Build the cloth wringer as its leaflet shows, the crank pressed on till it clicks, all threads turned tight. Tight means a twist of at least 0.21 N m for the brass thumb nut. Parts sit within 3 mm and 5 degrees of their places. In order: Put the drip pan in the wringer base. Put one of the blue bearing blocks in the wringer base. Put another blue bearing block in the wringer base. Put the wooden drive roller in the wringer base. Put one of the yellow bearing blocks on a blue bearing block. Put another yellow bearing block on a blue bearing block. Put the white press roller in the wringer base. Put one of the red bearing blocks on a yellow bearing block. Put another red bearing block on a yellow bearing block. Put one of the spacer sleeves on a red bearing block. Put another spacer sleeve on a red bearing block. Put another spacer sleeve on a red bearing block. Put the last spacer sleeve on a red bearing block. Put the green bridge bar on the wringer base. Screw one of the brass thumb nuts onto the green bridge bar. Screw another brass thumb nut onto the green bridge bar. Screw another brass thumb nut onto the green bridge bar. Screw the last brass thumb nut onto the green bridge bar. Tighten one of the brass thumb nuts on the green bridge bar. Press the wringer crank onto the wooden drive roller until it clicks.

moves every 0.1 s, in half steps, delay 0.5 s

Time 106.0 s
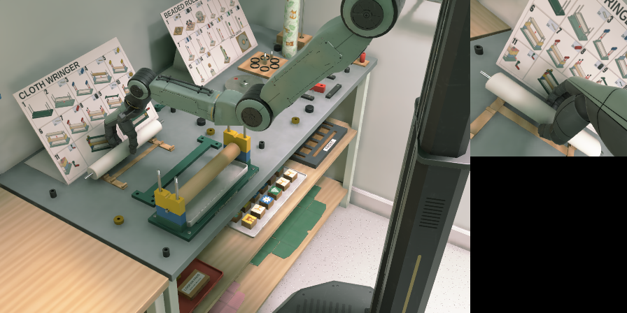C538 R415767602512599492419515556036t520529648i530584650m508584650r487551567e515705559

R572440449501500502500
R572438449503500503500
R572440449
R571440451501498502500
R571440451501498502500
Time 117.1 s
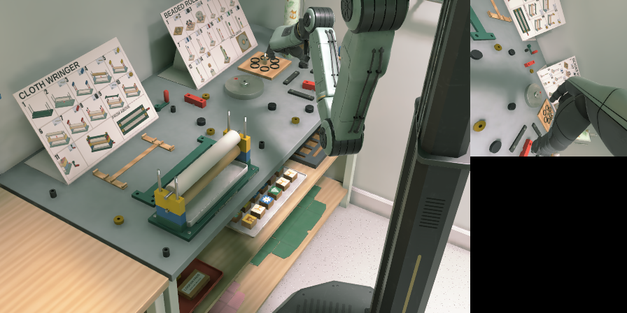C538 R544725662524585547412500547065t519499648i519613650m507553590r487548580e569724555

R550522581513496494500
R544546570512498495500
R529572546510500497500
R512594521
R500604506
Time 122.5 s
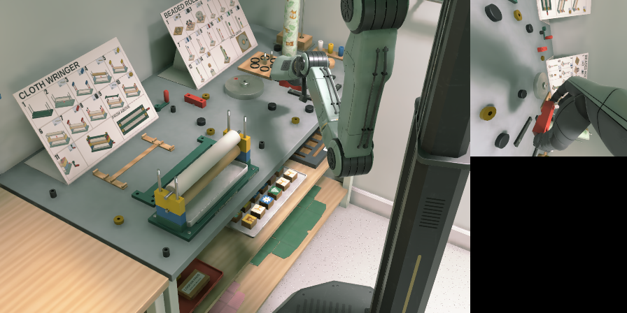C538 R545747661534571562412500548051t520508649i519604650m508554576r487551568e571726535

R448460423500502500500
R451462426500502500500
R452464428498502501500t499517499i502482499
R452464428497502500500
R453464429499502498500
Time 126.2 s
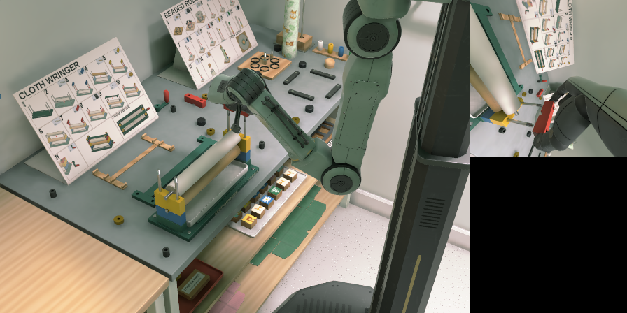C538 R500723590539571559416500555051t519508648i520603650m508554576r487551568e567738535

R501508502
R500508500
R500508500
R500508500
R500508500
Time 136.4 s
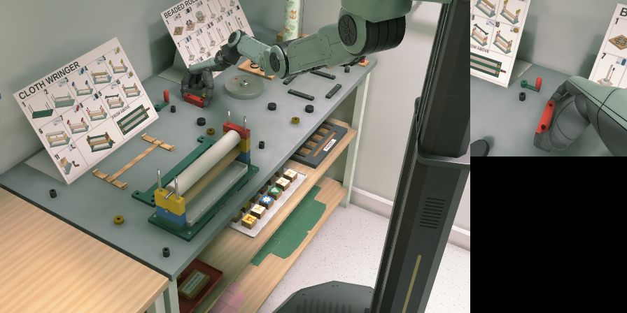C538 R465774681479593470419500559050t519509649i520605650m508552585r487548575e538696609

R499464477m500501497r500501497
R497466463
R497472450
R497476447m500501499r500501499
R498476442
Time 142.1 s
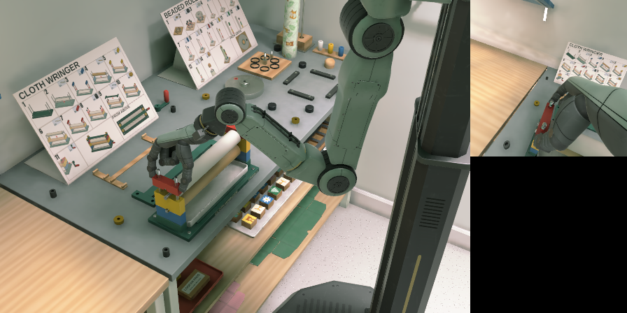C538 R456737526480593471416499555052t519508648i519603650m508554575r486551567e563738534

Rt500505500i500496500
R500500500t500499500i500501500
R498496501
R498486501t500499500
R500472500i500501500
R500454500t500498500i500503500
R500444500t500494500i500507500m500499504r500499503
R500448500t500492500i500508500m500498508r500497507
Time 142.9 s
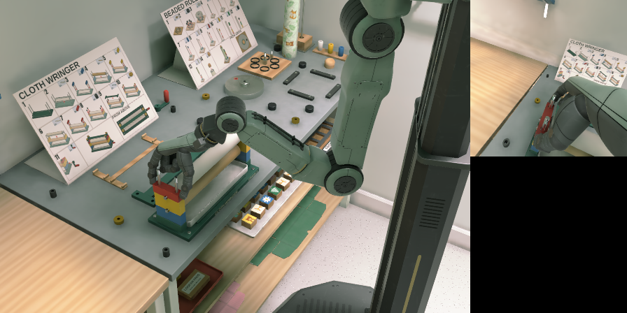C538 R456741526479593471417499555053t519507648i519605650m508554575r486551567e567738534

R500462500t500495500i500505500m500498509r500497508
R500480500m500500507r500499507
Rm500501506r500500505
hold
Rr500500502
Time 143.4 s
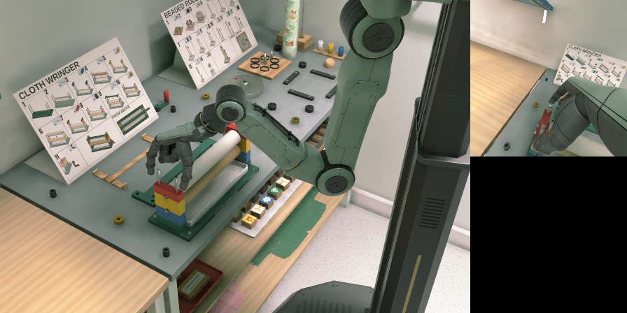C538 R456732526479593471417498555059t519504648i519609650m508554576r487551568e560737533

Rm500500501
Rt500499500i502502500m499500505
Rt500495500i505506500m499502524
Rt500491500i507509500m498526549
Rt500491499i508509499m500564552
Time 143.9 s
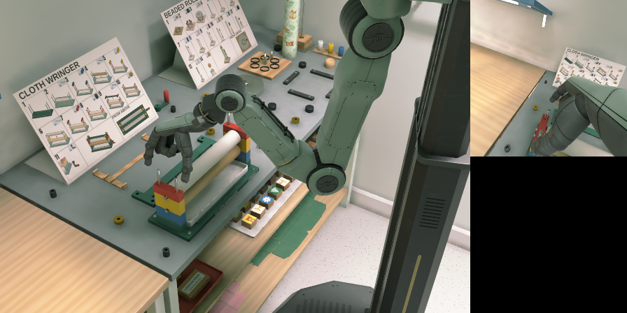C538 R456727526479593471417498555066t519498648i519614650m508553588r487548578e555737533

Rt501494499i507505499m501561532
Rm502540510
Rm501519500
hold
hold
hold
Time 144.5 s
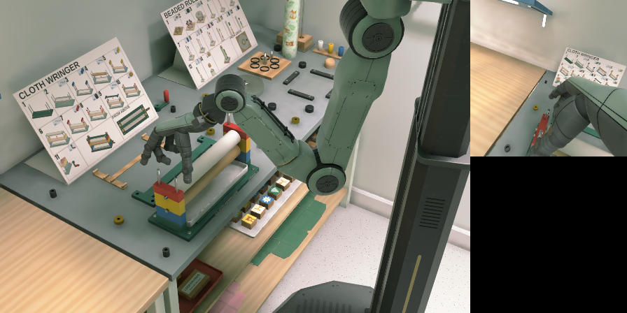C538 R456727526479593471417499555093t519490648i527623650m506580641r487548579e555737533

R496486501t500506501i500496501m500499500
R490470503t500509501i500493501m500495500
R472464510503498497500t499511501i500490501m500492500
R452468517505496496500t499510500i500490500m500490500
R436482523506496495500t500510500i500490500m500490500
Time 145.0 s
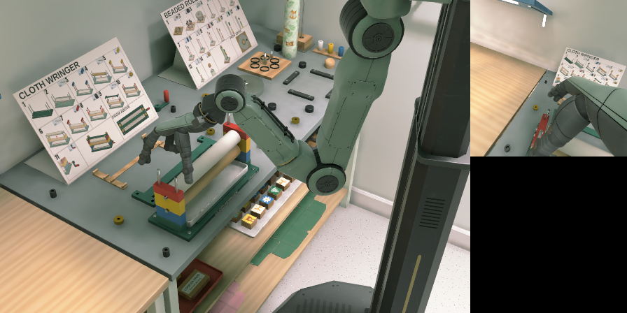C538 R456727526479593471417499555115t520487647i531625649m508625650r487548579e555737533

R430496525507496496500t500511500i500490500m501490500
R427504525507496496500t500511500i500490500m501490500
R430510525507496496500t500511500i500489500m500489500
R430516525507494496500t500511500i500489500m500489500
R430520525507496496500t500510500i500489500m500489500
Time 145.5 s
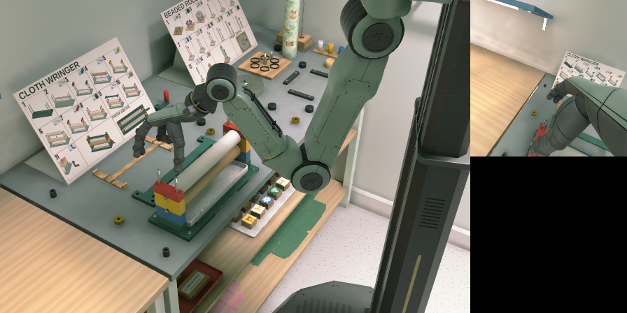C538 R450720528481594472416499554097t519499649i531614650m508617650r487548579e543734533

R430520525509496498500t500509500i500490500m500489500
R431520524507496499500t500508500i500490500m500489500
R431522524507496499500t500509500i500494500m500489500
R430522525509496498500t500503500i500494500m500495500
R430522525509496498500t500503500m500495500
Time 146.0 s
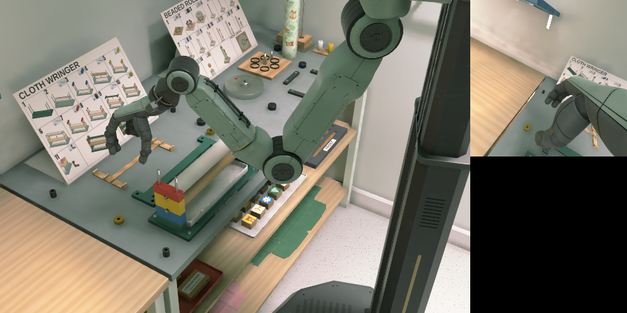C538 R430722535487597478413500549063t519516649i531597650m508600650r487548579e527728535

R430522525507496499500t500500499m500499500
R430522525507496499500t500506499i500497499m500496499r500500499
R431520524509496498500t500502500i500500499m500498500r500500501
R431522524509496498500t500502500i500498500m500498500r501500500
R428522524507496499500t501507499i499496500m500496499r500500497
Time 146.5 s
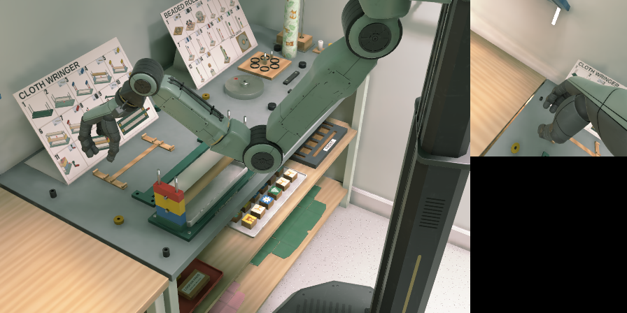C538 R411728543492598484411500546036t519529649i531583650m508584650r487548579e515721538

R428522524507496499500t500499500i500501500m500501500r499500500
R431522524508496501500m500501500r500500501
R437520522508496501500t499496501r500500502
R441518521507496499500
R452514517506496500500
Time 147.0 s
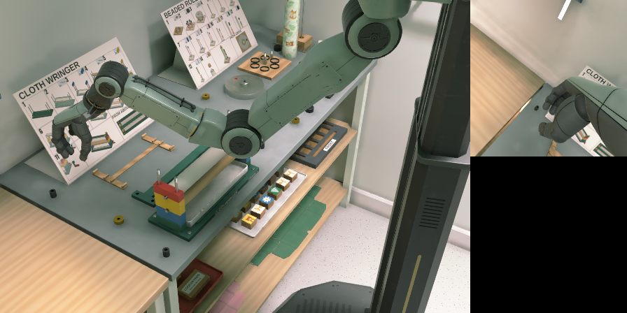C538 R391733550497600491409501542029t520532648i531580650m508580650r487548580e502710540

R463512513504498502500
R478508505
R491502502501500502500
hold
R499500498501500502500
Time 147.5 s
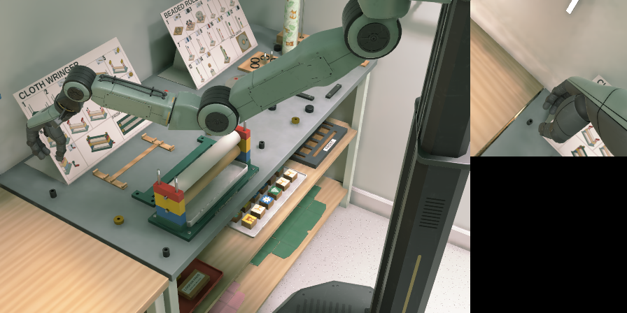C538 R373739557500600498407501538030t519531649i531581650m508580649r487548579e488694543

hold
hold
R500506500e503510500
R500520500e501524502
R501536502e500538500
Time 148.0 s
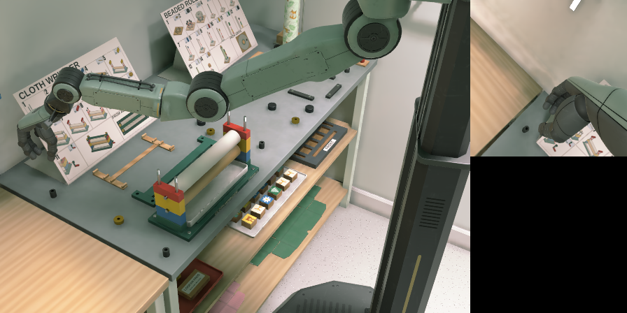C538 R368741559500600499407501537030t519531649i531581650m508580649r487548580e483686543

R500546500e500544500
R500554500e500544500
R500550500e500542500
R500542500e500542500
R500536500e500542500
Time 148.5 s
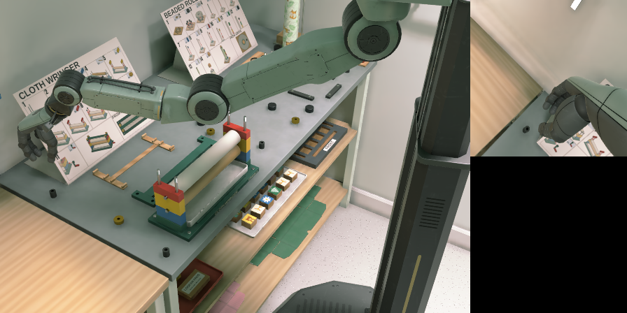C538 R368743559500600500407500537030t519531649i531581650m508580649r487548580e483689543

R500528500e500540500
hold
hold
hold
hold
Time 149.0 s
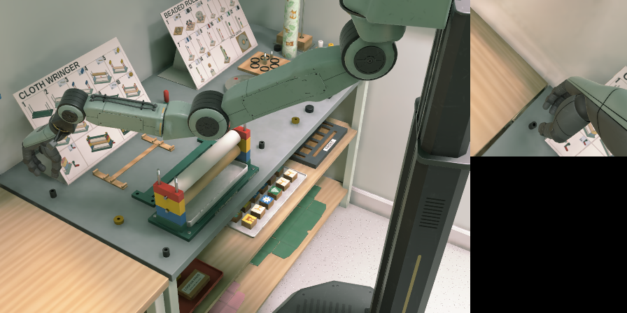C538 R368756559500600500407500537030t519531649i531581650m508580649r487548580e483701543

hold
R502522499
R502542499
R503552500
R500548500
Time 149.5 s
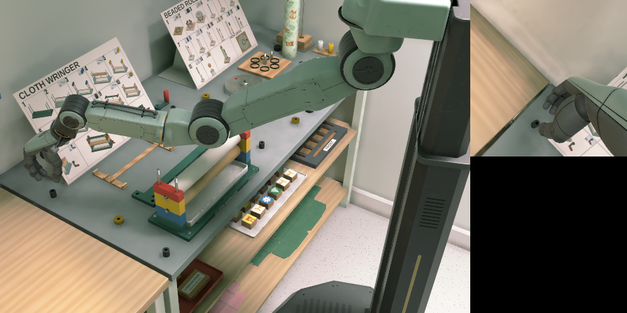C538 R368760559500600500407500537030t519531649i531581650m508580649r487548580e483706543

R500540500
R500528500
R501516502
hold
R500500500
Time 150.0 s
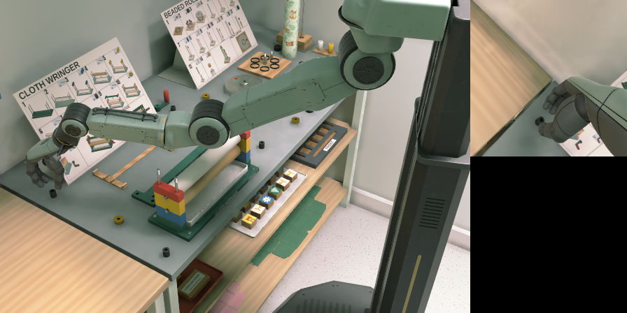C538 R368767559500600500407500537030t519531649i531581650m508580649r487548580e483706543

hold
Rt500503500i500499500m500499500
Rt500506500i500496500m500496500
Rt500506500
Rt500505500i500496500m500496500
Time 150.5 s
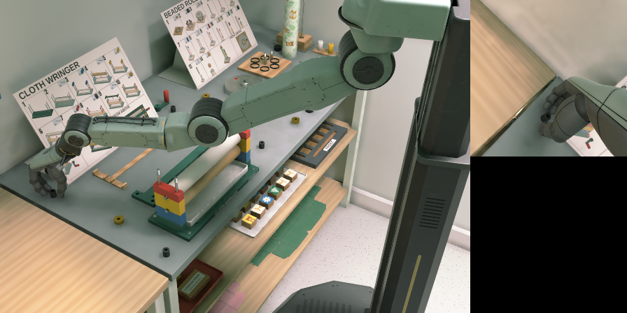C538 R368774559500600500407500537030t519531649i531581650m508580649r487548580e483705543

Rt500504500i500496500m500496500
Rt500504500i500496500m500496500
Rt500504500i500496500m500496500
Rt500504500i500496500m500496500
Rt500505500i500496500m500496500
Rt500500499i500501500m500498500
Rt500504498i499499499m500499499
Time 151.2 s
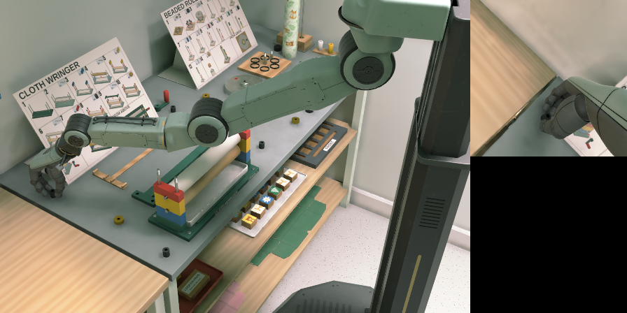C538 R368774559500600500407500537017t520539649i531576650m508575650r487548580e483705543

Rt501508497i499497499m500498498r500500497
Rt501509497i499496499m500497498r500500496
Rt501508498
Rr500500497
Ri499496499m499496499r500500497
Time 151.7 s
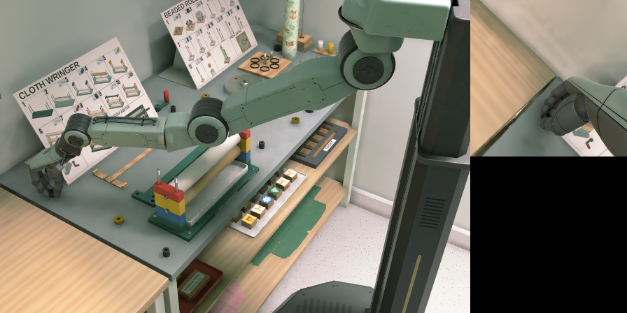C538 R368774559500600500407500537010t519542649i531571650m508570650r487548580e483705543

Rr500500497
Rr500501497
R500492500t501508498i500495499r500501497e500494500
R500482500i500495498r500501497e500482500
R502468499r500501497e500468500
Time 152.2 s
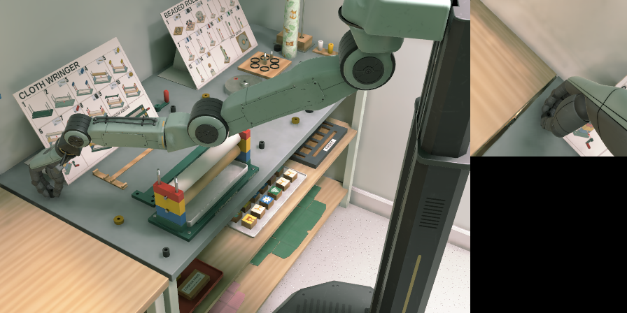C538 R368774559500600500407500537008t520544648i530572650m508571649r487548575e483705543

R502458499e500460500
R500448500e500460500
R501450502t500509498r500502499e500462500
R500454500e500460500
R500458500e500458500
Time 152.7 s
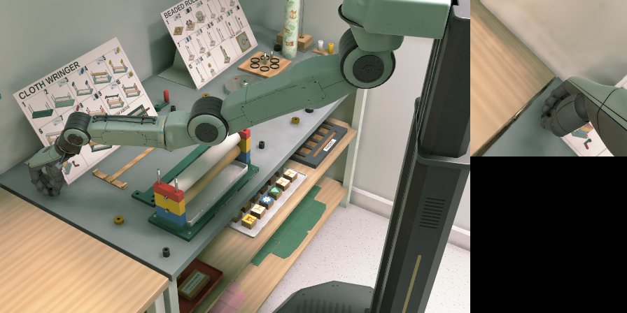C538 R368772559500600500407500537008t520544648i531571650m508570649r487550570e483703543

R500460500e500458500
R500460500e500458500
R500460500e500458500
R500458500e500458500
R500458500e500458500
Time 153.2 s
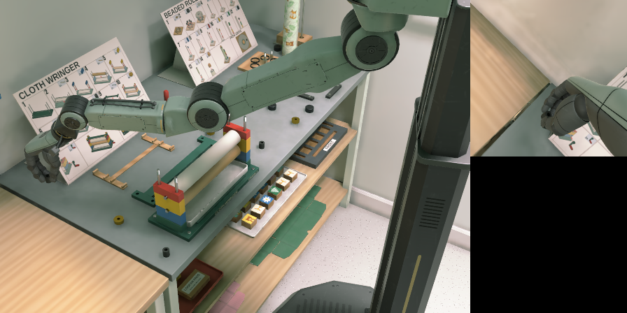C538 R368759559500600500407500537007t519544649i531571649m508570650r486552568e483692543

R500460500e500460500
R500462500e500460500
R500462500e500460500
R500468500t502509497i499495499m500496498e500458500
R500482500e497464500
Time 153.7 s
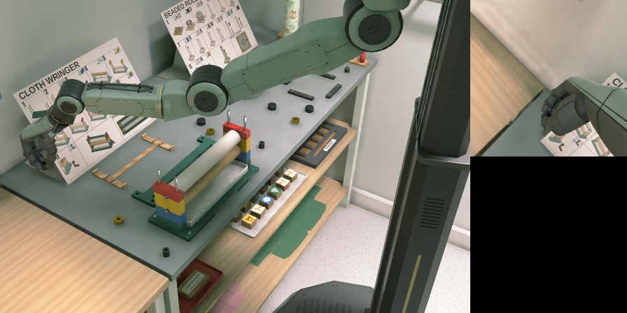C538 R368747559500600500407500537007t519544649i531571649m508570650r486552567e483681543

R500494500
hold
hold
hold
hold
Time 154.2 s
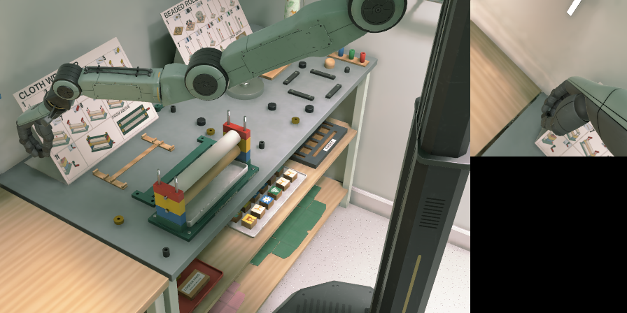C538 R368737559500600500407500537007t519544649i531571650m508570650r486552567e483669543

R516494494500496500500
R531492490500490500500
R539494488500488500500
R545490485500486500500
R551490480500486500500
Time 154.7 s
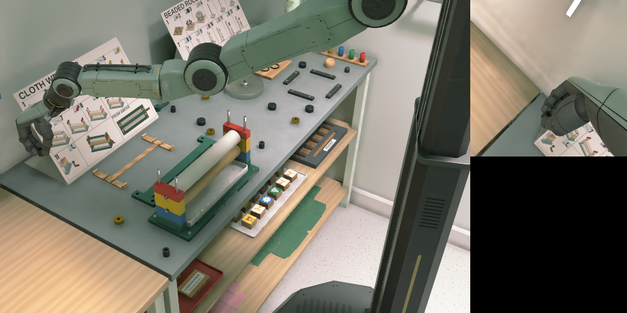C538 R368736559500600500407500537007t520544648i531571650m508570649r486552567e483667543

R556490479499484498500
R563488478499482498500
R572484476499478498500
R580484471499476498500
R586482469499474498500
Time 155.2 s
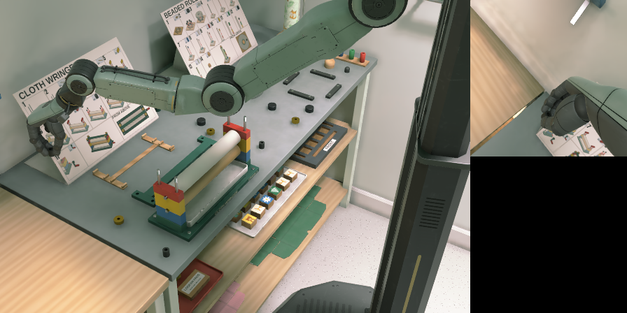C538 R378734555499600500404499527007t520544648i531571650m508570649r486552567e492681543

R592482467500474497500
R594482468500474497500
R594484468499472498500
R594484468497472497500
R594482468499472496500
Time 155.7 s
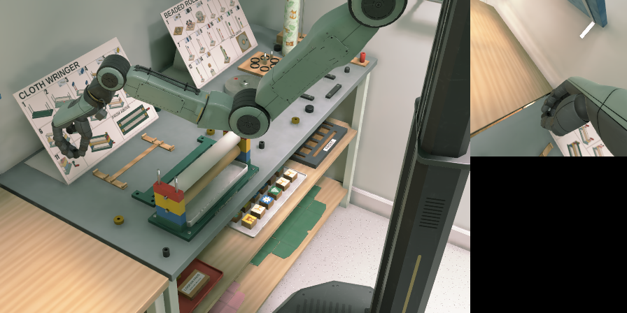C538 R397730548499600500400499508007t520544648i531571650m508570649r486552567e508697541

R592482467499472496500t501508498i498494498
R592486467499472496500
R592488467499472498500
R583492472499476498500
R566502479499480496500
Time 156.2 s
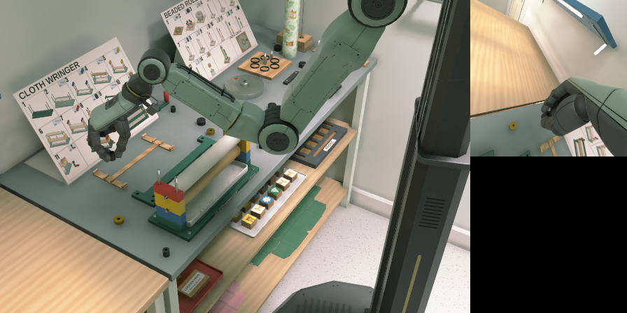C538 R423725539499600500402499482007t520544648i531571650m508570649r486552567e526709540

R542506485499486496500
R518504493
hold
hold
hold
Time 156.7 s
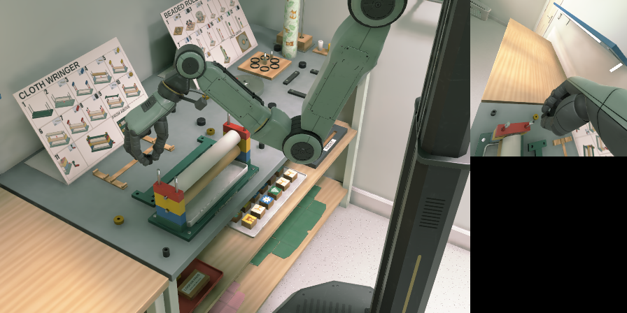C538 R447722531499600500409499459007t519544649i530571650m508570649r486552567e541715538

R497500500499500498500
R496502501495500497500
R494506502495500497500
R496508501
R500508500
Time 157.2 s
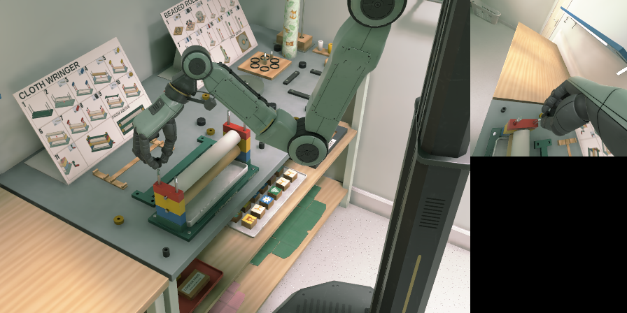C538 R451723530500600500411500455007t519544649i530571650m508570649r486552567e544716538

R502510499
R500510500
R500510500
R500510500
R500510500
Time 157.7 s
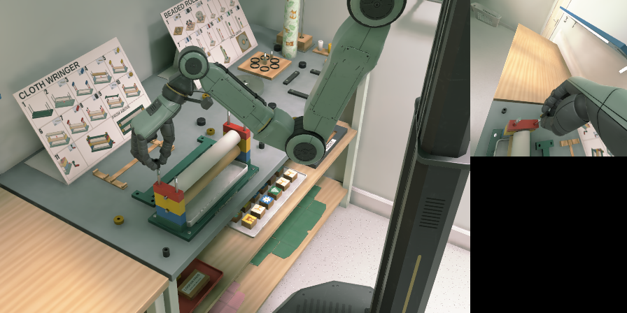C538 R450724530502600497411501455007t519544649i530571650m508570649r486552567e543716539

R500508500t500509497m500497499
hold
hold
hold
R500526500
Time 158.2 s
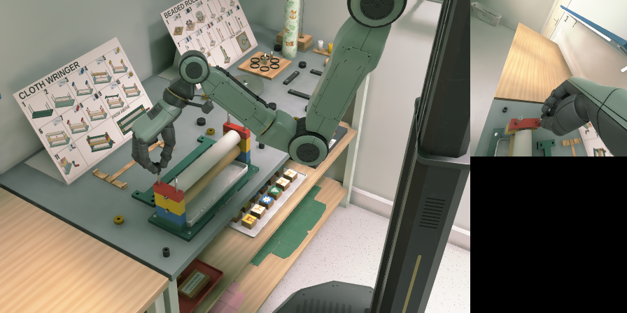C538 R450727530502600497411501455007t519544649i530571650m508570649r486552567e545716538

R500550500
R498552501
R498540501
R500522500
hold
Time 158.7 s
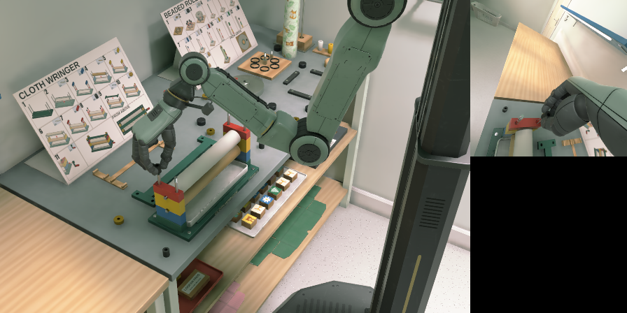C538 R450728530502600497411501455007t519544649i530571650m508570649r486552567e546716538

hold
Rt501507498i500496499m500498499
R498502501t500502500i500499500m500499500
Rt500499500i500501500m500501500
hold
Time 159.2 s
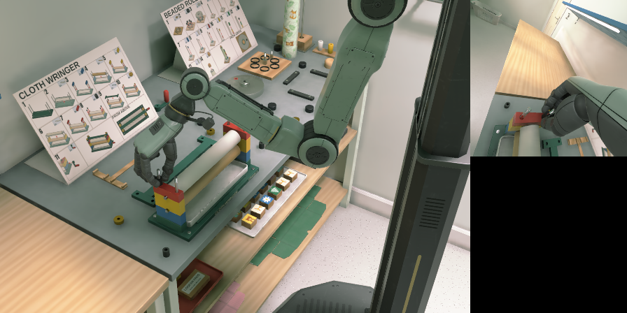C538 R450738530502600497411501455007t518544649i530570649m508569649r486552567e551717537

Ri500501500m500501500
R500502500t500499500i500501500m500502500
Rt500497500i499503500m500504500
Rt500492500i499508500m500507501r500498503
Rt501491500i500510500m500509501r500497507
Ri501506500m500509501r500497508
Ri501501500r500499507
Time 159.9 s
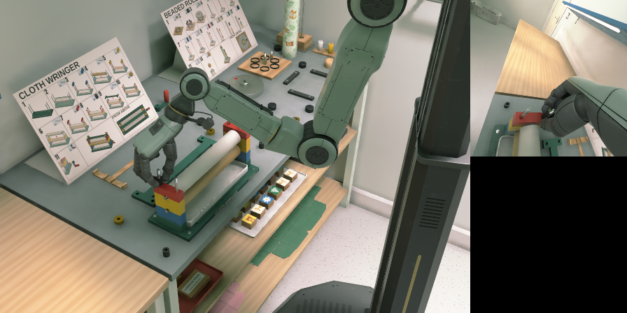C538 R450738530502600497411501455011t518541649i531572650m508570649r486552567e551718537

R500496500m500501500r500499505
R499474498500504500500r500500503
R500448497500510500500r500500502
R501426489500518500500
R502416477500526500500
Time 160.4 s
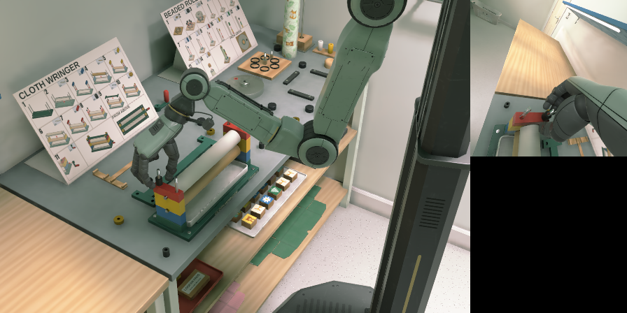C538 R450738530502600497411501455030t519532649i531581650m508581650r487549575e551718537

R504436465503532500500
R507472455503534500500
R507508447500536500500
R506534442500536500500
R506556442503536500500
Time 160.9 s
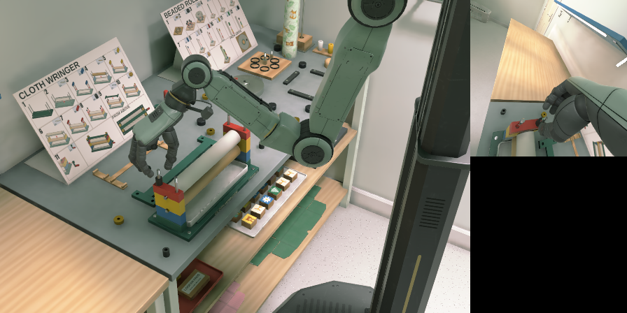C538 R450725528501600497406500465030t519532649i531580650m508581650r487549579e547717537

R508570444503536500500
R506584448501534502500
R505594456500532500500
R504598468500530500500
R505600478500526500500
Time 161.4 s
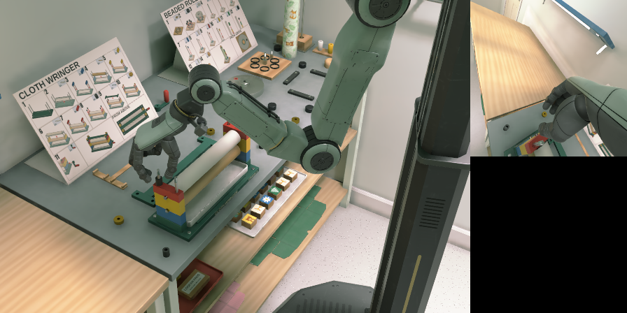C538 R452724514500600498400500499030t519532649i531580650m508581650r487549580e549717531

R502584487500518500500
R502562496501512502500
R500532500
hold
R500500500
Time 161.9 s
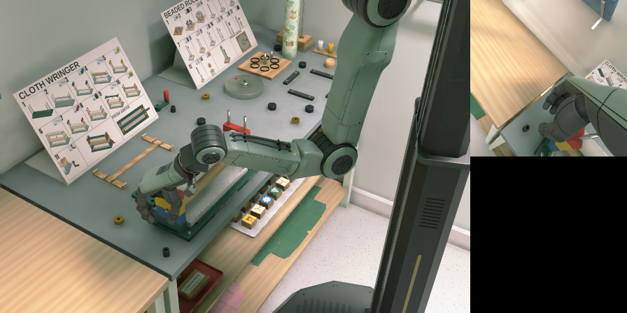C538 R453749502501600500405501530030t519532649i531580650m508581650r487549580e558719529

hold
R502502499
R503518500
R504536502
R503544500
R502546499
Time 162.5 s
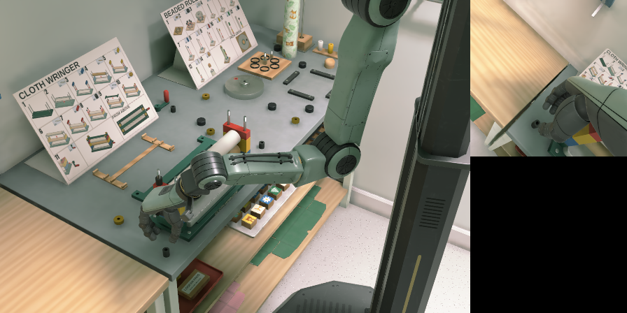C538 R453761501500600500407500537030t519531649i531580650m508581650r487549580e560719529

R500538500
R500526500
R500514500497500500500
hold
R500500500500500500500
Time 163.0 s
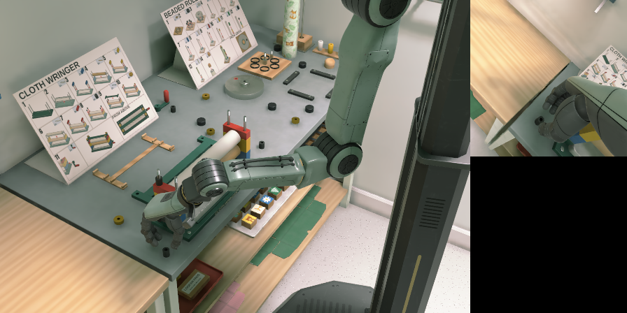C538 R454767501500600500407500537030t519531649i531580650m508581650r487549580e562719530

hold
Rt500502500i500499500m500498500
Rt500506500i500496500m500495500
hold
Rt500505500i500496500m500495500
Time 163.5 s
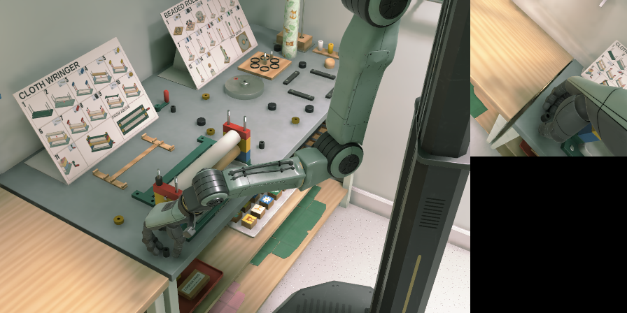C538 R454774501500600499407501537030t519531649i531580650m508581650r487549580e562719530

Rt500505500i500496500m500495500
Rt500505500i500496500m500495500
Rt500505500i500496500m500495500
Rt500505500i500496500m501495500
Rt500500499i500495500m501500500
Rt500504499i500499500m500498499
